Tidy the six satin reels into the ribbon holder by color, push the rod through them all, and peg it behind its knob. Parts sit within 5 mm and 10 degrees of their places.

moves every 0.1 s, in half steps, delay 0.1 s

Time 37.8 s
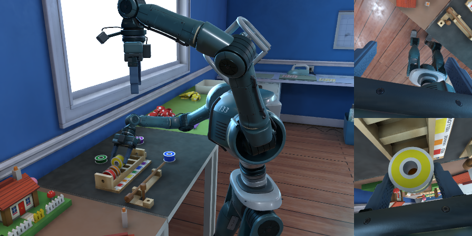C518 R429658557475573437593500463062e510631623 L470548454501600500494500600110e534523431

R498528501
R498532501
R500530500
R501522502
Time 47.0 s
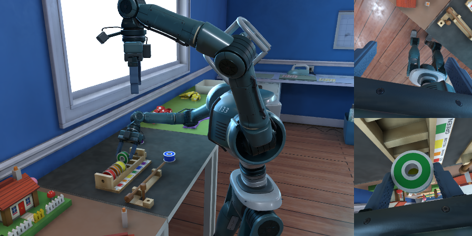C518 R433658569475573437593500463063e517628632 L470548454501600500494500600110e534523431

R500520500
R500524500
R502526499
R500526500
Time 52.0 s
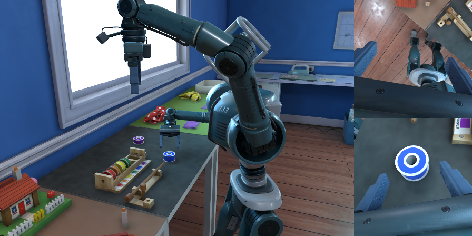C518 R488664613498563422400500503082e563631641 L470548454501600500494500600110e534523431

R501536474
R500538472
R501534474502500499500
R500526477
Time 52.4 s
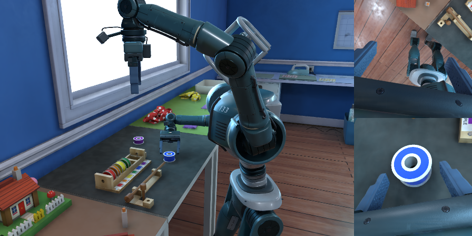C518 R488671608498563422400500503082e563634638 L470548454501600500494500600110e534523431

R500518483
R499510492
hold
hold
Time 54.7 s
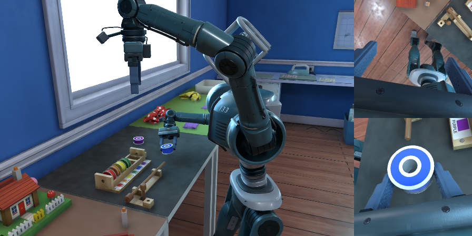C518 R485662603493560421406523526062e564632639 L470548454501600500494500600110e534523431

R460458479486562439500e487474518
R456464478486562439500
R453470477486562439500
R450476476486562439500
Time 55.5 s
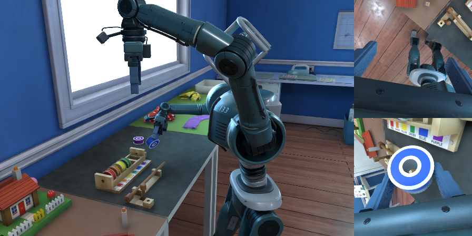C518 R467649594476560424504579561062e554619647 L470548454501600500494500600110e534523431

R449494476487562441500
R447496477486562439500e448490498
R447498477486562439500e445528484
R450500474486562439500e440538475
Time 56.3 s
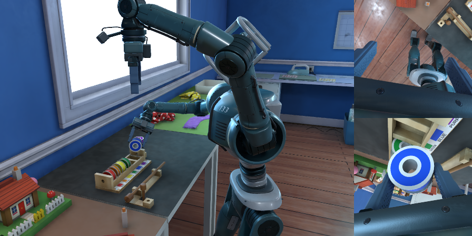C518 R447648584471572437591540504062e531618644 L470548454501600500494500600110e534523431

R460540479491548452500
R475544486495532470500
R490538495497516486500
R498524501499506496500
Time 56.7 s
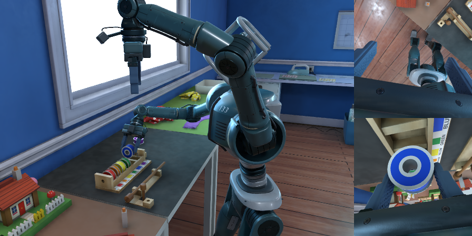C518 R437655579477578442594502465062e520623636 L470548454501600500494500600110e534523431

hold
hold
hold
R500508500498500501500
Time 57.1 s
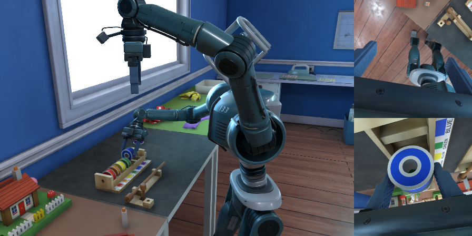C518 R437658579477578442593500463062e520624636 L470548454501600500494500600110e534523431

R500518500
R500526500498500501500
R498530501
R500528500
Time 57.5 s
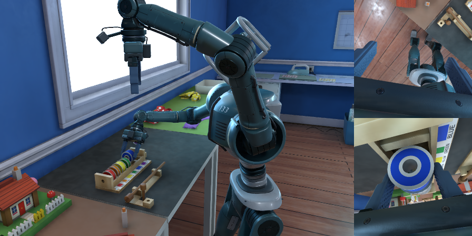C518 R437661579476577441593500463062e521626635 L470548454501600500494500600110e534523431

R500524500
R500514500
hold
hold
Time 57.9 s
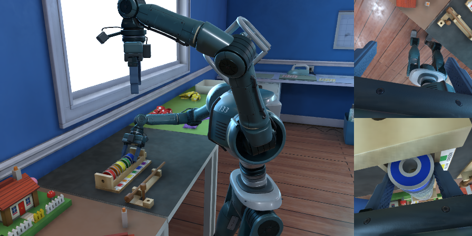C518 R437666579476577441593500463062e522627634 L470548454501600500494500600110e534523431

R500498500498500501520
hold
R500500500
hold
hold
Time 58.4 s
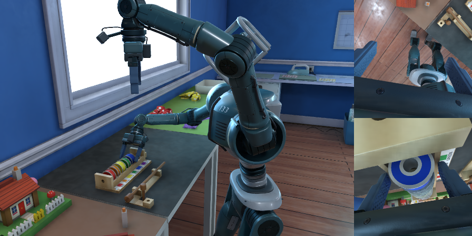C518 R437666579476576440593500463081e522628635 L470548454501600500494500600110e534523431

hold
R500498500
R500484500502500499500
R500466506504500500500
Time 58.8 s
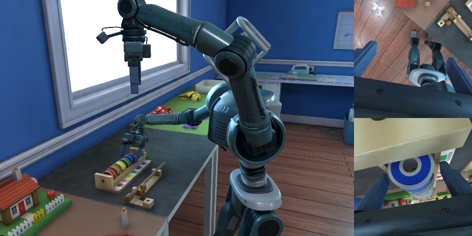C518 R437666579476576440593500463082e522628635 L470548454501600500494500600110e534523431

R503444525518496497500
R506434551535490496500
R509444588555484492500
R513462621571480491500
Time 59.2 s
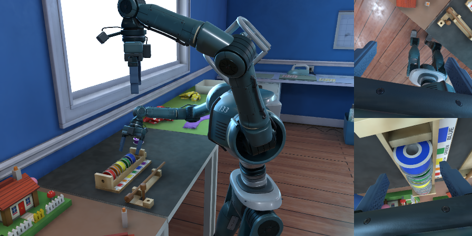C518 R438656584479584450594503466082e519621637 L470548454501600500494500600110e534523431

R512480641581478489500
R512496647584478490500
R511506650584478490500
R511512650583478488500
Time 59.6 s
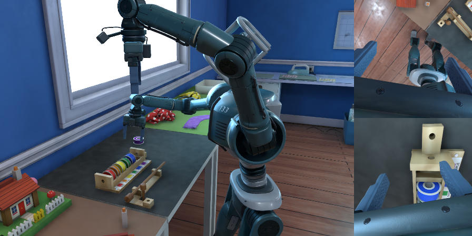C518 R440651611489599499598511485082e515612638 L470548454501600500494500600110e534523431

R507520647583478488500
R505530639581478489500
R503544616569480491500
R500552592553484493500e507510502
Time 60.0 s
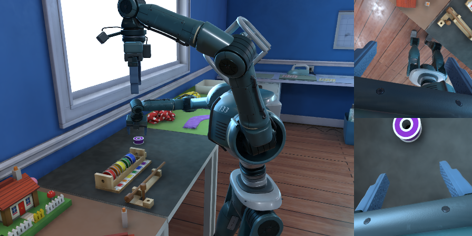C518 R441653638492588547600507504082e516609640 L470548454501600500494500600110e534523431

R498550558531490497500
R498540530515496499500
R500524511
hold
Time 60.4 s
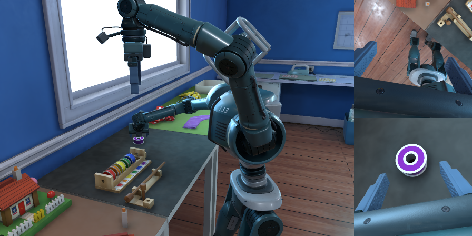C518 R441664655490568572599500514082e517612640 L470548454501600500494500600110e534523431

R500502500
hold
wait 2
R498508505
R495516510
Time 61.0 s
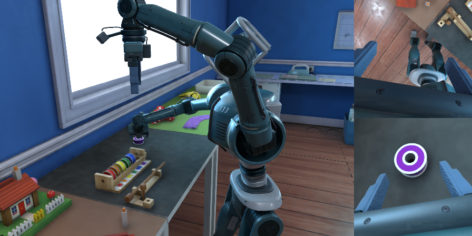C518 R441665656489568572599500514082e517612639 L470548454501600500494500600110e534523431

R492526520
R493532526
R492534531
R494530530
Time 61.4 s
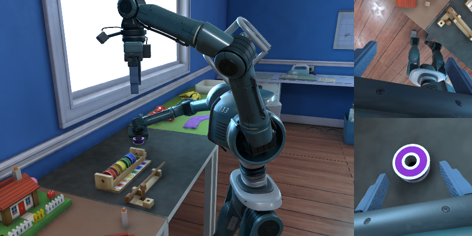C518 R440671660490568572599500514082e516614638 L470548454501600500494500600110e534523431

R496524525
R498518518
R499510509
hold
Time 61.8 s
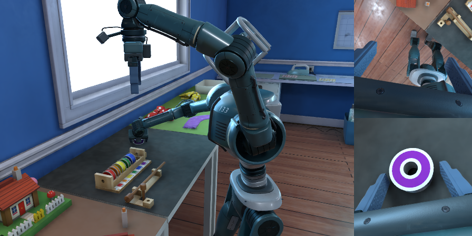C518 R439675665490568572599500514082e516616637 L470548454501600500494500600110e534523431

hold
hold
R500500500500500500477
hold
hold
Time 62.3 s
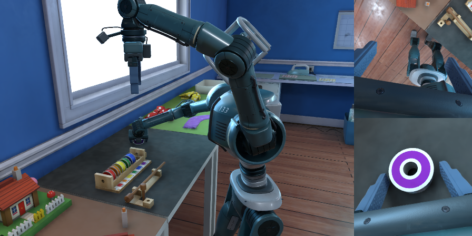C518 R439676665490568572599500514077e516616637 L470548454501600500494500600110e534523431

hold
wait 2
R500500500500498500494
hold
R500500500500500500500
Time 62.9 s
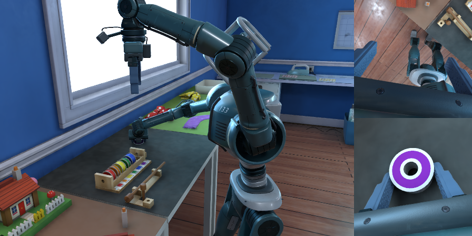C518 R439676665489568572599500515062e516616637 L470548454501600500494500600110e534523431

hold
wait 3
R500482500
R499462498
R500432489494502500500
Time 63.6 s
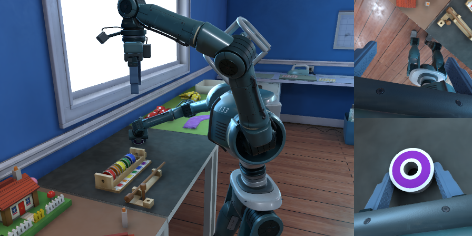C518 R439675665489568572599500515062e516615638 L470548454501600500494500600110e534523431

R503416473484506502500
R506418440459512505500e506458517
R507436410434518507500e505466513
R506452385421522510500e505480509
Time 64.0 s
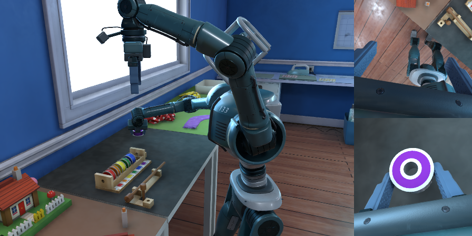C518 R439661661490574566599502512062e518609641 L470548454501600500494500600110e534523431

R506466372416522510500
R506476366416522510500
R505482364414522510500
R506486361414524509500
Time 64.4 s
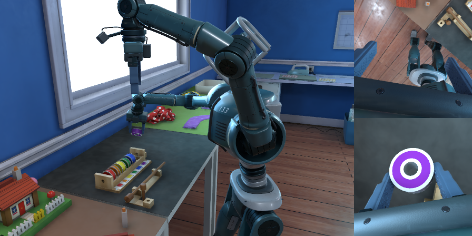C518 R441651633490599512599511490062e519607642 L470548454501600500494500600110e534523431

R504486362415522508500
R502492367420522508500
R502502380431520509500e533518509
R502522408455512506500
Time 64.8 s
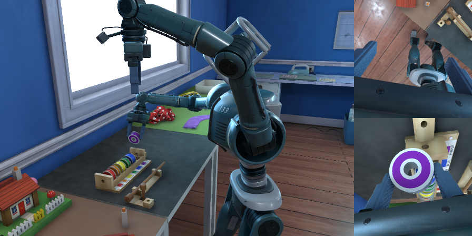C518 R442648608483591463596506472062e525610644 L470548454501600500494500600110e534523431

R501540440477506502500
R501550468
R500544489
R500528500
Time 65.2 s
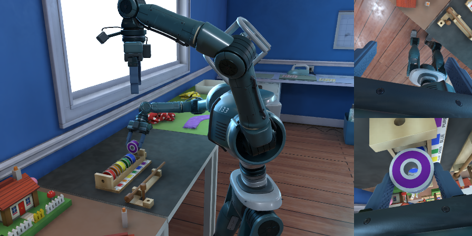C518 R442655591476577440593500463062e528615644 L470548454501600500494500600110e534523432

hold
hold
hold
R499504498
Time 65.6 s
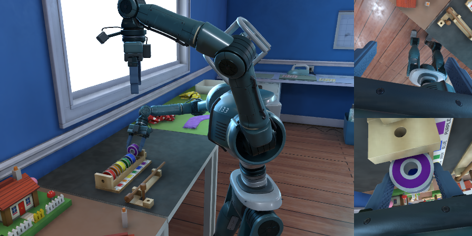C518 R442658591476577440593500463062e528616643 L470548454501600500494500600110e534523432

R499512496
R497520499
R498524501
R500526500
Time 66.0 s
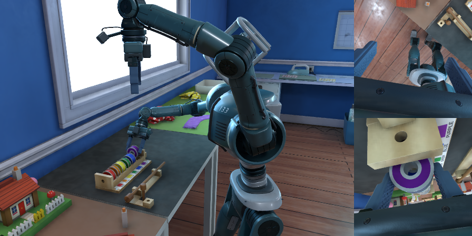C518 R442661590476577440593500463062e528617643 L470548454501600500494500600110e534523432

R500526500
R500520500
R500516500
hold
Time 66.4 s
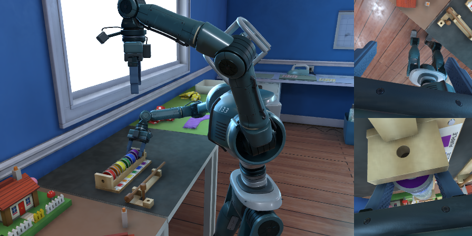C518 R442666590476577440593500463062e528619642 L470548454501600500494500600110e534523432

hold
hold
R500500500500500500520
hold
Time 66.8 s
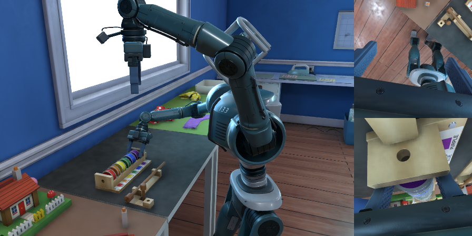C518 R442667590476577440593500463063e528619642 L470548454501600500494500600110e534523431

hold
hold
hold
hold
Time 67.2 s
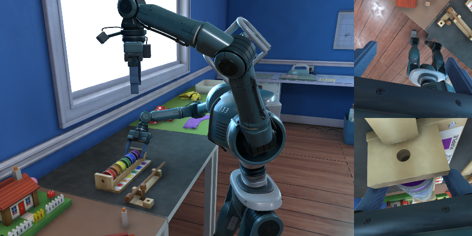C518 R442667590476577440593500463082e528619642 L470548454501600500494500600110e534523431

R500492500
R500478500
R500458496502500499500
R501440487504500499500
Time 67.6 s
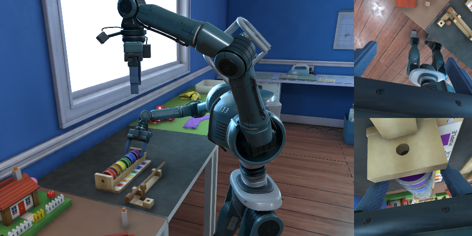C518 R442664590476577440593500463082e528618642 L470548454501600500494500600110e534523432

R502434459509500497500
R504442424515500494500
R504456396518500491500
R504470383518502491500
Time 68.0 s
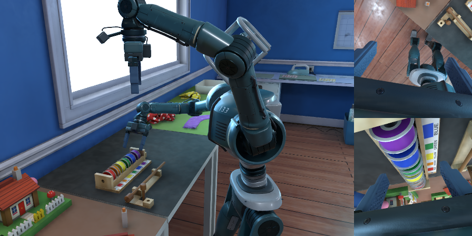C518 R443651579479582447593500463082e523616641 L470548454501600500494500600110e534523432

R504480379518502491500
R504486379518502491500
R505490376519500493500
R505494376519500493500e417498407
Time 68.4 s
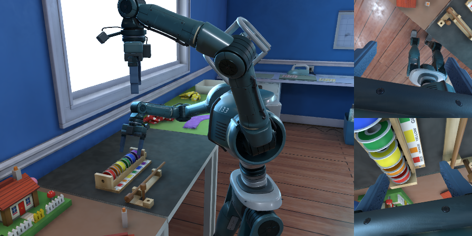C518 R443647557483589458593499462082e506619629 L470548454501600500494500600110e534523432

R505498381518500491500e423498396
R504502385518502491500e441532368
R505506387518502491500e461560344
R508510384518500491500e477552334
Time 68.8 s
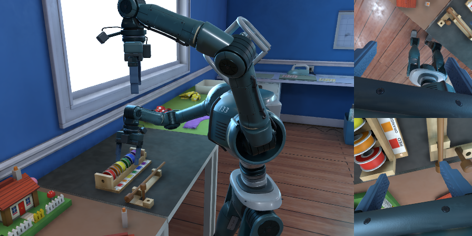C518 R444647529489595472592500461082e491622606 L470548454501600500494500600110e534523431

R508518384519500493500e486526343
R506530391521500492500e492502364
R505544411523500492500e498490390
R503558450523500492500
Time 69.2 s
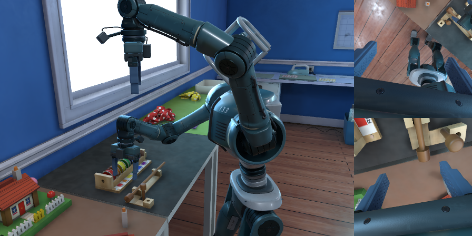C518 R446650509494599484592500461082e487628574 L470548454501600500494500600110e534523431

R502562482519502493500
R501552497513502495500
R500536500508500497500
R500518500
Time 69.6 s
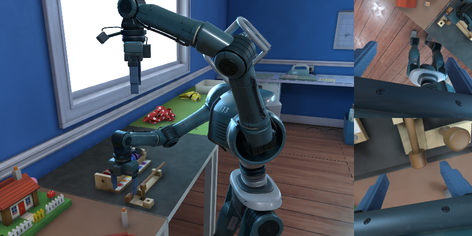C518 R446663502500600499592500460082e488627562 L470548454501600500494500600110e534523431

hold
hold
R507508502500500500462
R513518501500498500500
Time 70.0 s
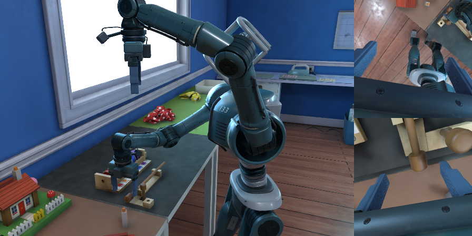C518 R446664502500600500592500461082e488628562 L470548454501600500494500600110e534523431

R515528501
R511534500
R507534502
R503526501
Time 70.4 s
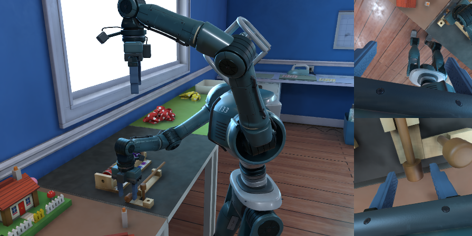C518 R449670502500600500592500461048e490631563 L470548454501600500494500600110e534523431

R503514501
hold
R500500500
hold
R500500500500500500460
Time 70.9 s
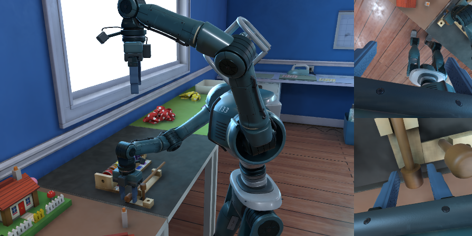C518 R450673502500600500592500461044e491633563 L470548454501600500494500600110e534523431

R500500500500500500460
R500500500500500500462
hold
hold
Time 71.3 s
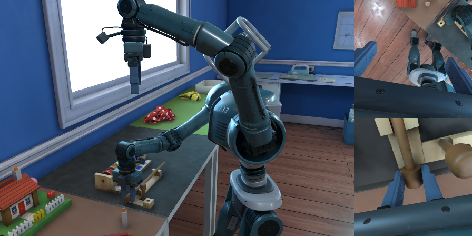C518 R449673502500600500592500461027e491633563 L470548454501600500494500600110e534523431

hold
R500484500
R501468502
R500448511500496500500e485480510
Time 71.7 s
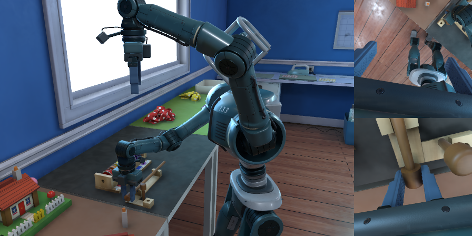C518 R449672502500600500592500461027e491632563 L470548454501600500494500600110e534523431

R498436524500492500500
R495428549500486500500
R497428572499478498500
R502434593502466499500e481470586
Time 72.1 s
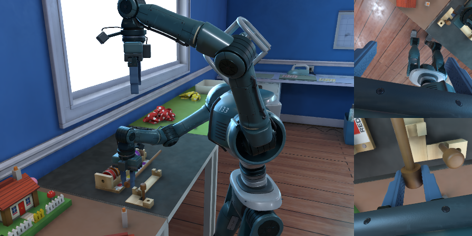C518 R449659507499600500594501467027e488629568 L470548454501600500494500600110e534523431

R511444605502454499500e483460611
R520456610502446499500e493454624
R524468611499444498500e505448628
R527474612502442499500e517440632 L500500504
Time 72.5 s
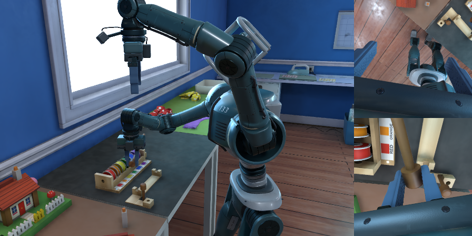C518 R451647528499600500600501497027e485622589 L470548454501600500494500600110e534523431

R527480612502442499500e528432628 L499500509502500499500e492506496
R528486611502442499500e541428623 L499502520505500496500e486510497
R527488614499442498500e557440613 L497504527507500495500e482510498
R527492614499442498500e567462599 L497504537509500495500e477510502
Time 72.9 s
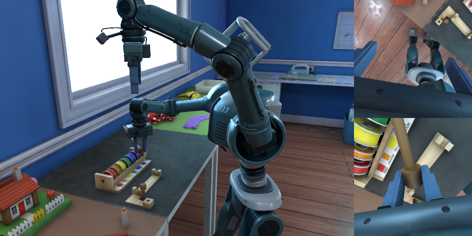C518 R457642555499600500590501543027e491608616 L470548456502600502494498600110e533524431

R527494614502444499500 L497504544511500494500e473514502
R527496614502442499500 L496504553512500493500e468516506
R527498614502442499500 L494506560514500493500e465514509
R527500614502442499500 L495506566515498490500
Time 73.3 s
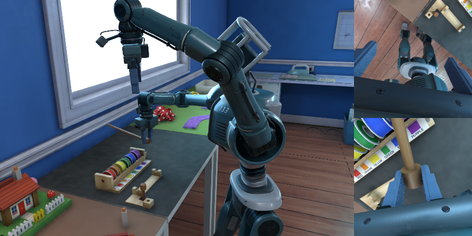C518 R463641579500600500565500576027e506601635 L469549466506599510493490599110e527526432

R525500614501442502500 L494506570517498489500
R525502614500442500500 L493506573517500489500
R523504615502442499500 L492506576518500491500
R522506616503442501500 L492506576518500491500e473508531
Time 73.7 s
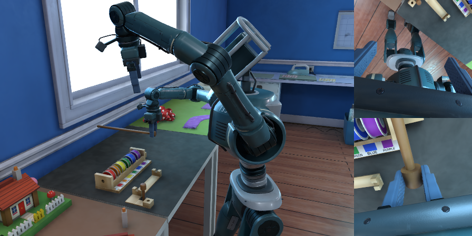C518 R469642603500600499529501596027e526596647 L468550481514597522492479598110e520528436

R522504616503440501500 L492506576519500489500e474508533
R522506616502442499500 L494504575519500489500
R522508616502442499500 L495504572517498489500
R522510616502442499500 L495504566516498492500
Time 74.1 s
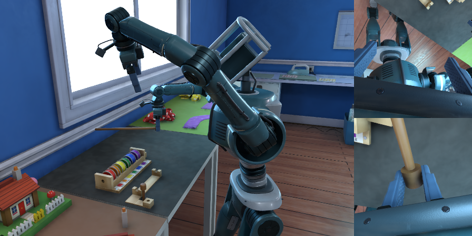C518 R473643627500600500487500599027e542590652 L466551497521592534489467594110e514530443

R521510614503440501500 L495504562514500493500
R521512614501440502500 L495504555514500493500
R519514615500440500500 L495504549512500493500e486508525
R519518615502442499500 L496502540511500494500
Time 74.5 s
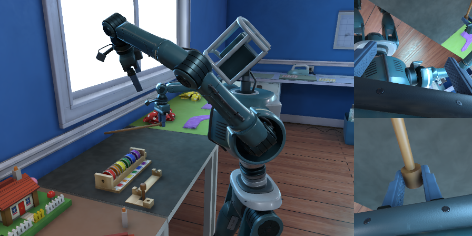C518 R477645651500600499447501585027e552585653 L465552510526586544487459590110e509533448

R518522613503442501500 L497502531507500495500
R516528613503444501500 L497500520506500498500
R516536611502448499500 L498500511504500499500
R511550598502458499500 L500500506
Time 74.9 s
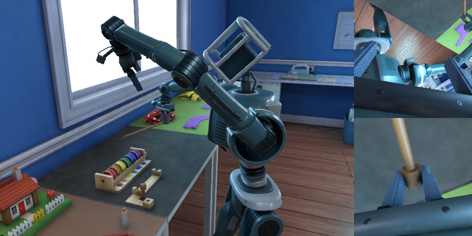C518 R481649672500600499421500561027e553585653 L464552515528583547486455588110e507535452

R504562580503468501500
R494568543503478501500 L500500500
R489568506500486500500
R486554484
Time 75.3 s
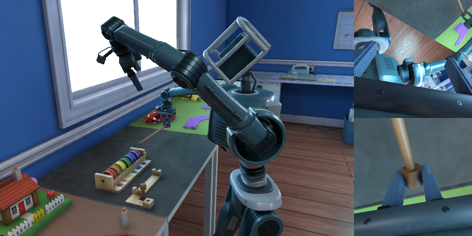C518 R482663689500600500408500539027e546590653 L464552516528583548486454588110e507535452

R489536481500498500500
R493516486 L500500500
hold
hold
